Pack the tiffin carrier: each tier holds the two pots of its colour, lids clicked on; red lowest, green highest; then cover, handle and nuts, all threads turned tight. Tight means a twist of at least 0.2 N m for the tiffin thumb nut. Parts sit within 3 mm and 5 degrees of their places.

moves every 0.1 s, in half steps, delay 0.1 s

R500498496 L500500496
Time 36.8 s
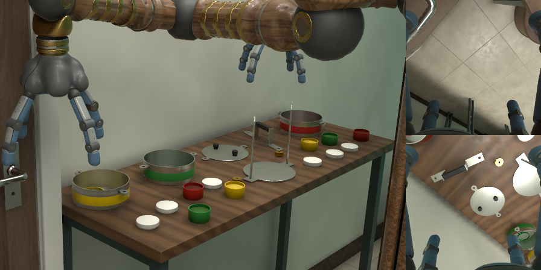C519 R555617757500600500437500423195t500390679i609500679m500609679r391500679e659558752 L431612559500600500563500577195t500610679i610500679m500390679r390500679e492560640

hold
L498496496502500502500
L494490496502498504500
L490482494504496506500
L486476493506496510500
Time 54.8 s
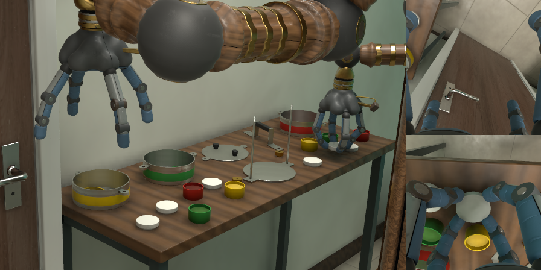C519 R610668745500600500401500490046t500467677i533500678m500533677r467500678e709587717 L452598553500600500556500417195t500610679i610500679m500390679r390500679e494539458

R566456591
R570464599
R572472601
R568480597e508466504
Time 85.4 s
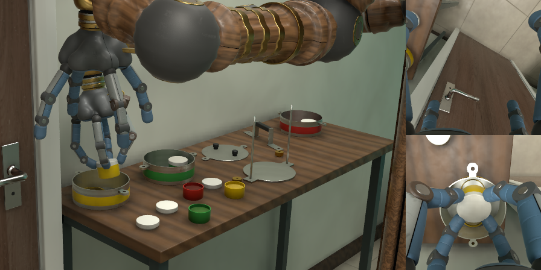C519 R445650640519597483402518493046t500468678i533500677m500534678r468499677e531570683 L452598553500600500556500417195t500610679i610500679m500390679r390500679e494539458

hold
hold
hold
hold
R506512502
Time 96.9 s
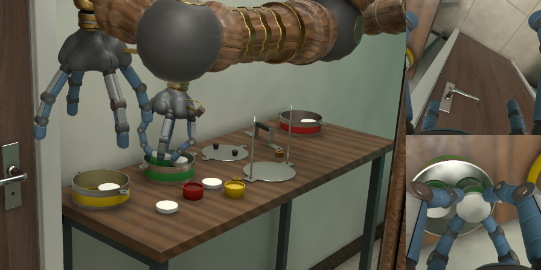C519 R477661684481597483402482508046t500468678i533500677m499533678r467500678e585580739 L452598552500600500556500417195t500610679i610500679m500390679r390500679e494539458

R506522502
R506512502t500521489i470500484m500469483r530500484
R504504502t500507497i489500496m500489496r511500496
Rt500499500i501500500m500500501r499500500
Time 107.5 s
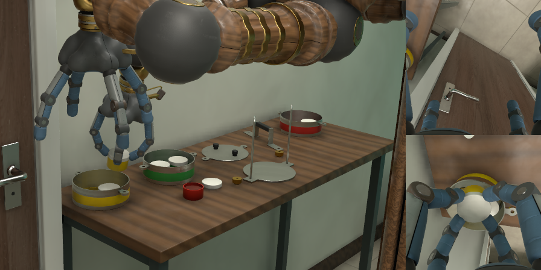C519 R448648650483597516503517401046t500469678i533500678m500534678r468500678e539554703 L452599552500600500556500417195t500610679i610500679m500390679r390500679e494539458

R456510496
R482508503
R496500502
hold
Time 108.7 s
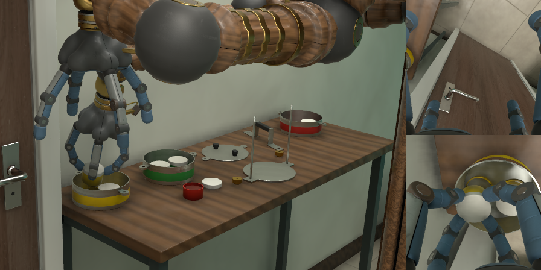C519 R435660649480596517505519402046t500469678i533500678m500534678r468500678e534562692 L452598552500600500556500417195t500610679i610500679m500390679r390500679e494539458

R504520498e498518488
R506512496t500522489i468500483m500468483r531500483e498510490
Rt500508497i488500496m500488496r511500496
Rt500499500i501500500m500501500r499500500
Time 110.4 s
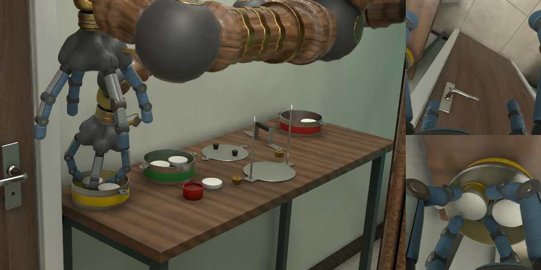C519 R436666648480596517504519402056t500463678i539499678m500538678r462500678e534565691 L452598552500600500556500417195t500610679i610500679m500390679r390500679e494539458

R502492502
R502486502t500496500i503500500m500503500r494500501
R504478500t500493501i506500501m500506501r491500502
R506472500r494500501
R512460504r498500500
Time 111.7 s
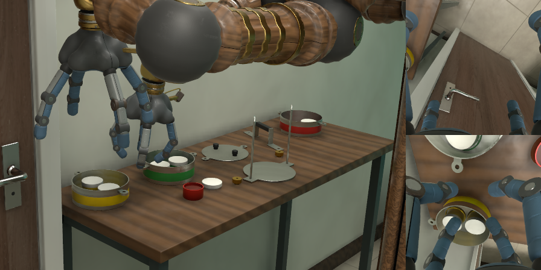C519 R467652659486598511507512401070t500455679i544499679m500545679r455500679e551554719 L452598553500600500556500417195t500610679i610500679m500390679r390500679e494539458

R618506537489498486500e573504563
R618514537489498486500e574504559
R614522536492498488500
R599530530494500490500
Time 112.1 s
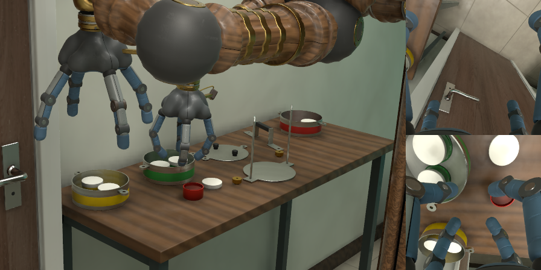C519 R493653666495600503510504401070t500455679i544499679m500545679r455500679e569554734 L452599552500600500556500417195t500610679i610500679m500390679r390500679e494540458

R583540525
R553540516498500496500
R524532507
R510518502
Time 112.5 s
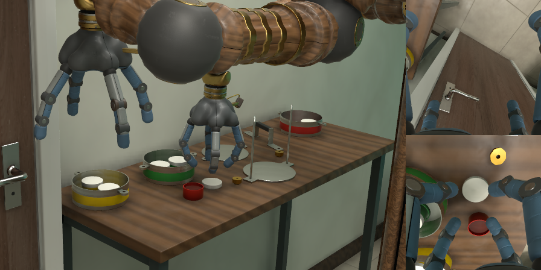C519 R511661672498600500510500400070t500455679i544499679m500545679r455500679e582559742 L452598552500600500556500417195t500610679i610500679m500390679r390500679e494540458

hold
hold
hold
R502512502e492502494
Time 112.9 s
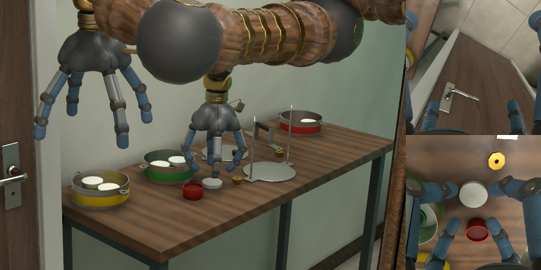C519 R511664672499600500510500400070t500455679i544499679m500545679r455500679e582560742 L452598552500600500556500417195t500610679i610500679m500390679r390500679e494540458

R502528502
R502538500500500498500
R504542500t500502500i497501500m500497500r503500500
R502534500t500508500i491501500m500492500r508500500
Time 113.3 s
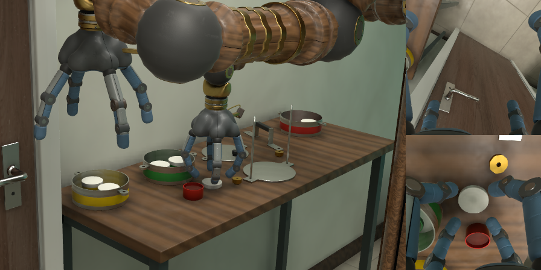C519 R511669672500600500510500400070t500455679i544499679m500545679r455500679e581563741 L452598552500600500556500417195t500610679i610500679m500390679r390500679e494539458

R504522500t500511500i488500500m500488500r512500500
R504508500t500511500i487500500m500488500r512500500
R504502500t500508500i496500500
Rt500507497i488500495m500489495r511500495
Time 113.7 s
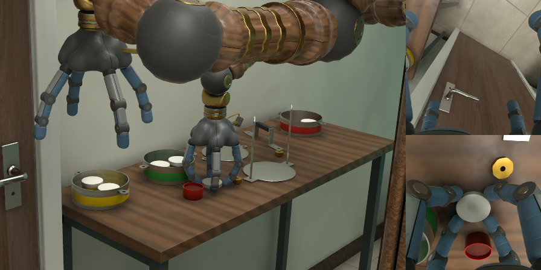C519 R512674672500600500510500400051t500465679i535500679m500535679r464500679e581566740 L452598552500600500556500417195t500610679i610500679m500390679r390500679e494539458

Rt500517490i472500484m500473485r527500485
Rt500527483i459500474m500460474r540500474
Rt500527484
R502498500
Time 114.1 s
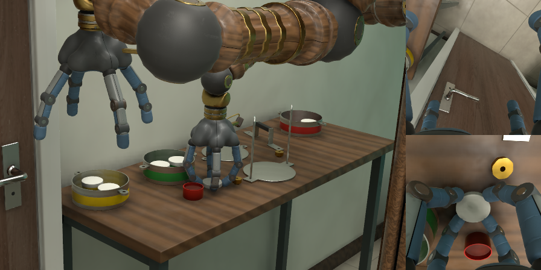C519 R512674672500600500510500400046t500467678i532500678m500533678r466500678e581567741 L452598552500600500556500417195t500610679i610500679m500390679r390500679e494539458

R502482500
R498462494
R485442475e472466489
R470430451
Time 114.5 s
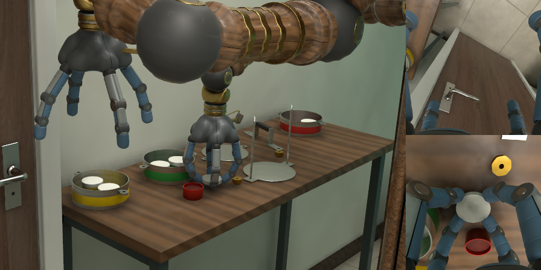C519 R511671672500600500510500400046t500467677i532500678m500533678r466500678e581565741 L452598552500600500556500417195t500610679i610500679m500390679r390500679e494539458

R457436434
R453454428
R464480441e442498458
R479500465e463502471
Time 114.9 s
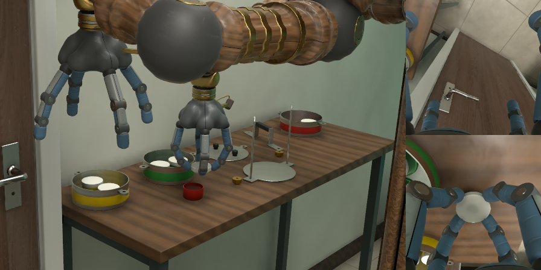C519 R501657656500600500510500400046t500467677i532500678m500533678r466500678e565559732 L452598552500600500556500417195t500610679i610500679m500390679r390500679e494539458

R493504484
hold
hold
hold
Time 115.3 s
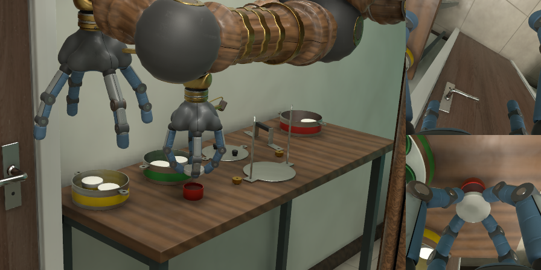C519 R499658653500600500510500400046t500467677i532500678m500533678r467500678e564559730 L452598553500600500556500417195t500610679i610500679m500390679r390500679e494539458

hold
hold
R500498500
hold
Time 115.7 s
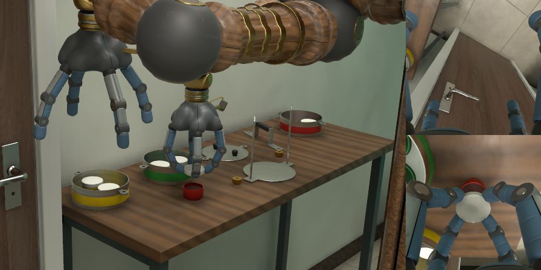C519 R499658653500600500510500400046t500467677i532500678m500533678r467500678e564559730 L452598552500600500556500417195t500610679i610500679m500390679r390500679e494539458

hold
hold
R504514500
R504530500500498502500
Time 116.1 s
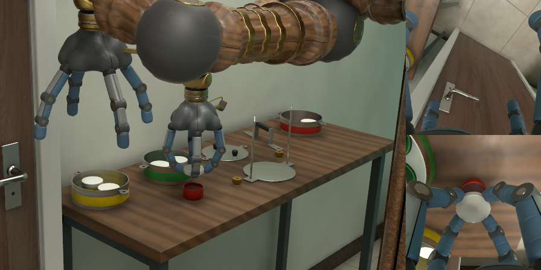C519 R499658653500600500510500400046t500467677i532500678m500533678r466500678e563559730 L452598552500600500556500417195t500610679i610500679m500390679r390500679e494539458

R504536500
R504536500
R504528500i461499475m501461476r538501476
R502518500
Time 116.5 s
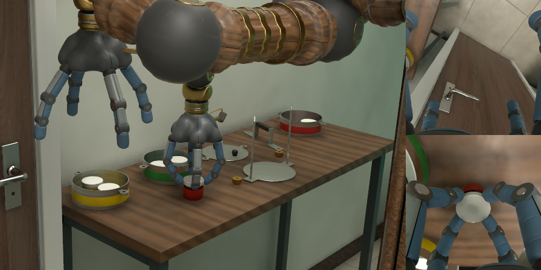C519 R499667653500600500511500401046t500467677i532500678m500533678r467500678e564565729 L452598552500600500556500417195t500610679i610500679m500390679r390500679e494539458

R502514500
R504514500e494502494
R504518500e494508492
R504522500e496516492
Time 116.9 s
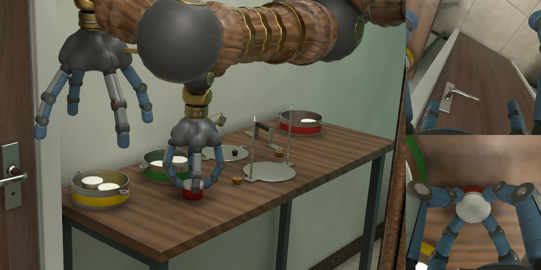C519 R499669653499600500511500401046t500467677i532500678m500533678r467500677e563566729 L452598552500600500556500417195t500610679i610500679m500390679r390500679e494539458

hold
hold
R504506500
R504490502
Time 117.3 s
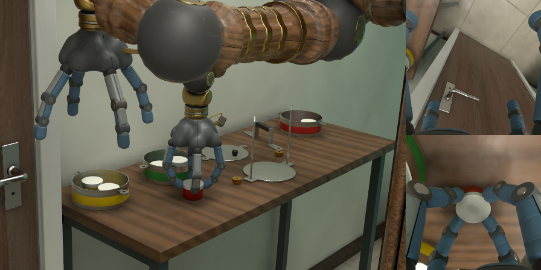C519 R499668653500600500511500401046t500467677i532499678m500533678r467500677e563566729 L452599552500600500556500417195t500610679i610500679m500390679r390500679e494539458

R504466506
R509442514
R514428541e527448529
R521424573502500502500
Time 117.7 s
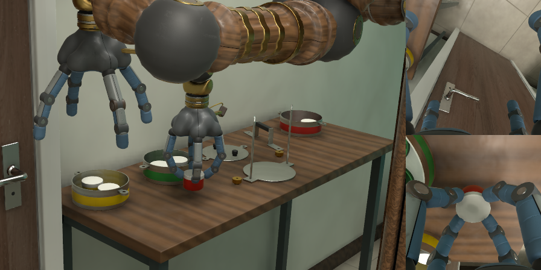C519 R499660656499600500511500401046t500467677i532499678m500533678r467500677e565562731 L452598552500600500556500417195t500610679i610500679m500390679r390500679e494539458

R528434597
R534450611502502502500e584460553
R539464615504502504500e588462549
R541472616504502504500e588468541
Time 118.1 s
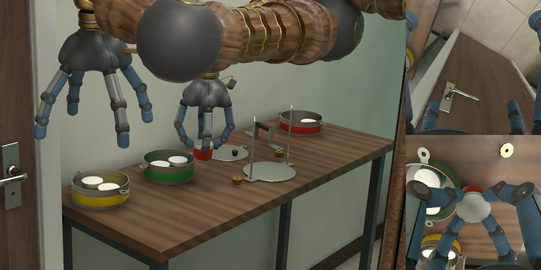C519 R506646681496600502510503401046t500467677i532499678m500533678r467500677e586549745 L452598553500600500556500417195t500610679i610500679m500390679r390500679e494539458

R545478614504502504500e596474538
R547482614504500504500e595476532
R551486614506500504500e595482526
R553488616506502506500e595482520
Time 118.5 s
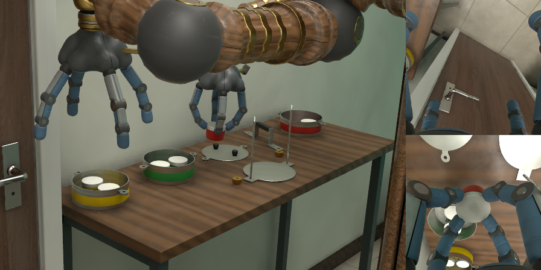C519 R515643704494600505509505401046t500467677i532499678m500533678r467500677e603544751 L452598552500600500556500417195t500610679i610500679m500390679r390500679e494540458

R557494614504502506500e599486516
R558494612506502506500e594488510
R560498610506502504500e594492506
R562500610506502504500e588492500
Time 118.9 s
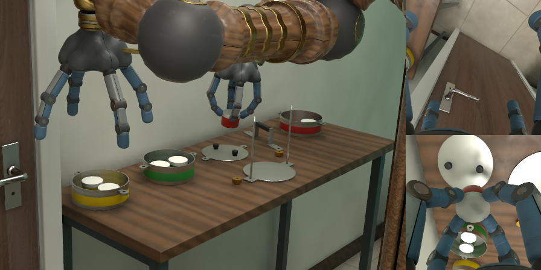C519 R527641729490599509508510401046t500467677i532499678m500533678r467500677e626541755 L452598552500600500556500417195t500610679i610500679m500390679r390500679e494539458

R564502610506502506500e588492496
R566502605504502506500e590498494
R568502605504502506500e584502491
R570506605506502504500e578502487
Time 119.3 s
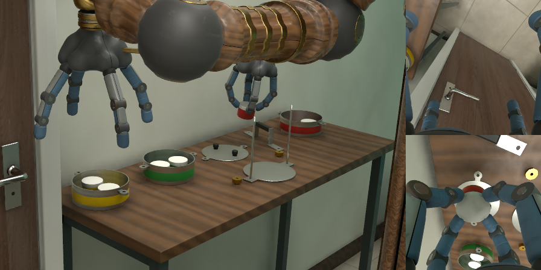C519 R540642754486598512506513401046t500467677i532499678m500533678r467500677e647539754 L452598552500600500556500417195t500610679i610500679m500390679r390500679e494539458

R572508603506502504500e573504485
R574506599504502504500e567508485
R578508599504502504500e563508483
R580514595504500506500e559516482
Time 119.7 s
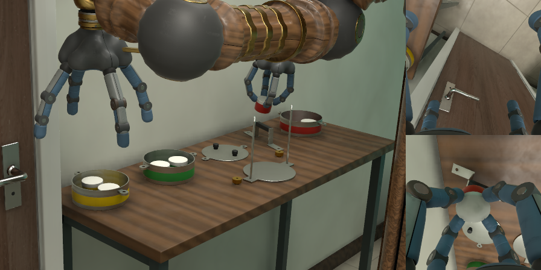C519 R556644777483597515505516401046t500467677i532499678m500533678r467500677e664540751 L452598553500600500556500417195t500610679i610500679m500390679r390500679e494539458

R580512593504500504500e553518482
R582510593504502502500e541514484
R577514583e533514487
R569514571e528520489
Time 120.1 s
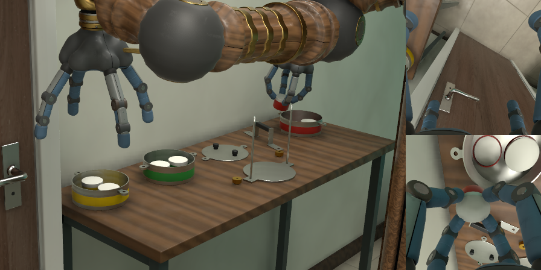C519 R574647798481597517504518402046t500467677i532499678m500533678r467500677e677543747 L452598553500600500556500417195t500610679i610500679m500390679r390500679e494540458

R552514550e516516493
R533514529e510516496
R516504511e504508498
R504498500e500502500
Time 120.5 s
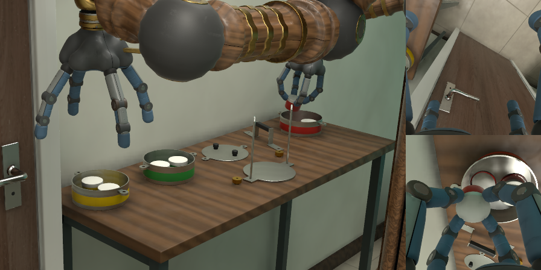C519 R584651809481597517504518402046t500467677i532499678m500533678r467500677e681547745 L452598553500600500556500417195t500610679i610500679m500390679r390500679e494539458

Re496500502
hold
hold
hold
hold
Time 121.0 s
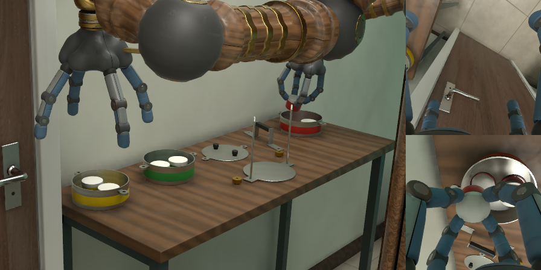C519 R584651808481597518504519402046t500467677i532499678m500533678r467500677e682547745 L452598553500600500556500417195t500610679i610500679m500390679r390500679e494539458

R500498496
hold
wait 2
R504512496500500502500
R506530496e496518502
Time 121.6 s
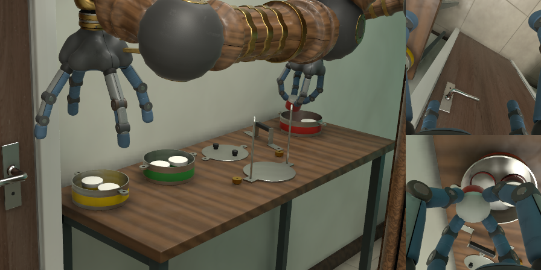C519 R584651808481597518504519402046t500467677i532499678m500533678r467500677e682547745 L452598553500600500556500417195t500610679i610500679m500390679r390500679e494539458

R506546496e494526502
R504552498500500500500e488534504
R502544498e488526504
R502532496
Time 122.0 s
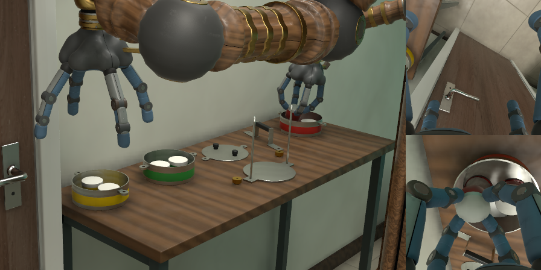C519 R584662808480597517503518402046t500467677i532499678m500533678r467500677e681554745 L452598553500600500556500417195t500610679i610500679m500390679r390500679e494539458

R504518498
R504510498t500520490i469501483m500470483r530500484
R504506496t500507497i489500496m500489496r511500496
Rt500499500i501500500m500500501r499500500
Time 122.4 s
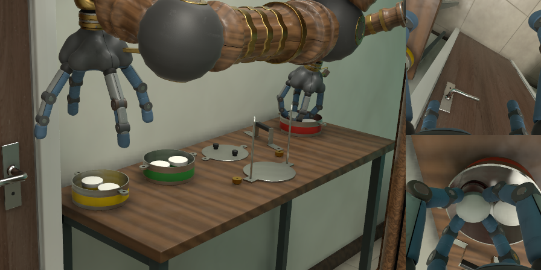C519 R585666807480597517504518402046t500467677i532500678m500533678r467500677e681556745 L452598553500600500556500417195t500610679i610500679m500390679r390500679e494539458

Rt500499500m500501500
Rt500499499i501500499m500501499r499500499
Rt500498499i501500499m500501499r499500499
Rt500498500i502500500m500502500r498500500
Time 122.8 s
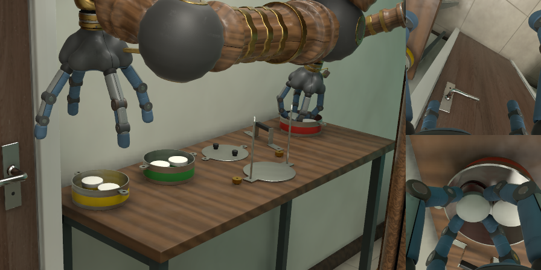C519 R585666807480597517503518402051t500465678i535500678m500535678r464500678e681556745 L452598553500600500556500417195t500610679i610500679m500390679r390500679e494540458

Rt500498500m500502500
hold
hold
R500498498r498500500
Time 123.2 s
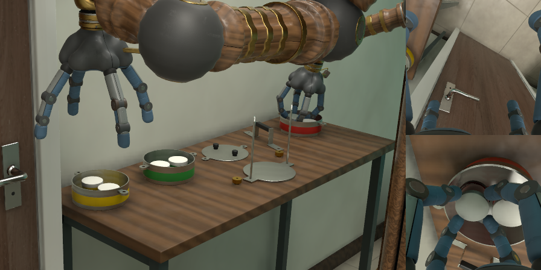C519 R585666807480596517503518402055t500462677i536500678m500537678r463500678e681556745 L452598553500600500556500417195t500610679i610500679m500390679r390500679e494540458

Rt500501500
Rr498501500
R500494498
R502492498t500494501i508500500m500507500r491501501
R502492500t500487501i514500500m500513500r485500501
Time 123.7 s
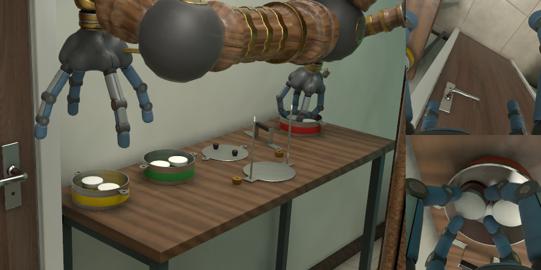C519 R585666807480596517503518402055t500463677i537500678m500538678r462500677e681556745 L452598553500600500556500417195t500610679i610500679m500390679r390500679e494540458

R500492500t500482501i519500501m500518501r481500501
R500490498t500477501i520500501m500520501r475499501
R500490498t500473500i520500500m500520500r472499499
R502492500t500466500i528500500m499528500r466500499
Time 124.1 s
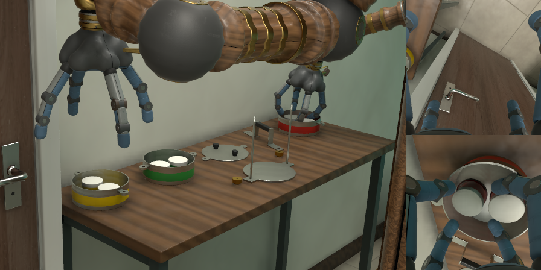C519 R585663807480596517503518402089t500444678i553500679m501553679r443500678e681555745 L452598553500600500556500417195t500610679i610500679m500390679r390500679e494540458

R502494498i534499499m499533499r476500500
R504490498t500487500i538499497m499537497
R504484498t500493501i539498495m497540495r493500501
R506480498i534496494m496535494
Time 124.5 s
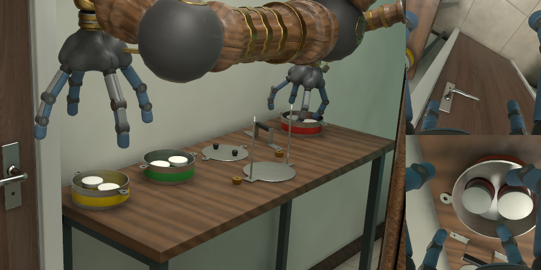C519 R584661807481597517504518402141t500415678i577503679m503576679r414500678e681554745 L452598553500600500556500417195t500610679i610500679m500390679r390500679e494540458

R506478496498500498500i527495495m494528495
R504470498494500494500i524493495m493524495r500500501
R504474496490500488500i522490495m490522495r501500500e472472513
R508484492485500485500i520488496m488521496r501500500
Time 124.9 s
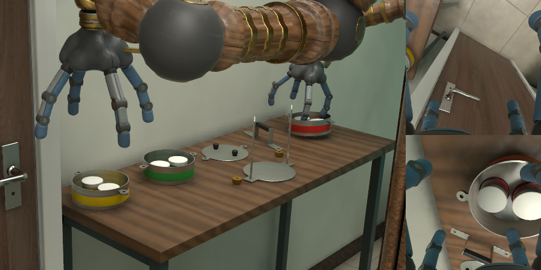C519 R585657807482597515504516401161t500411679i591511678m511592678r411500679e681551745 L452598553500600500556500417195t500610679i610500679m500390679r390500679e494540458

R508490490485500483500i519486496m485519496
R508496490487500484500i519484496m484519496
R510500492487500486500i519483496m483518496
R510500492490500488500i519482496m482518496
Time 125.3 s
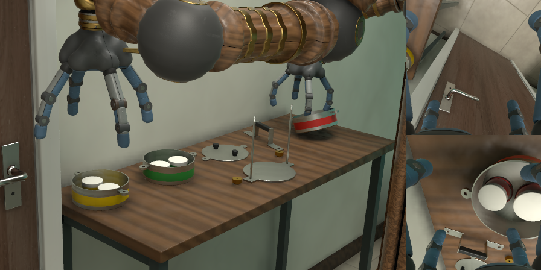C519 R587655805493600505505506400161t500411679i591511678m510592678r412500679e674548748 L452598553500600500556500417195t500610679i610500679m500390679r390500679e494540458

R508500492494500492500i519481495m481518495
R506502492496500494500i520481495m481519495
R506502494i520480495m481520495
Ri521480494m480521495
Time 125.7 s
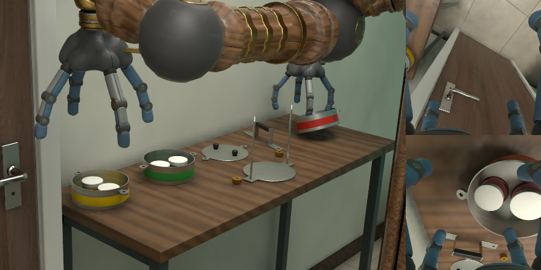C519 R589656804499600500505500400157t500411679i588507679m507587679r412500679e671548749 L452598553500600500556500417195t500610679i610500679m500390679r390500679e494540458

Ri522479494m479522494
Ri523479493m479524493
Ri525478493m478525493
Ri526478493m478527493
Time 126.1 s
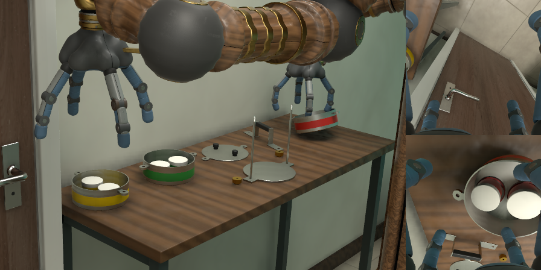C519 R589657803499600500505500400153t500411679i585504679m504584679r412500679e671548749 L452598553500600500556500417195t500610679i610500679m500390679r390500679e494540458

Ri528478492m478528492
Ri530478492m478530491
Ri531478491m478531491
Ri532478491m477532490
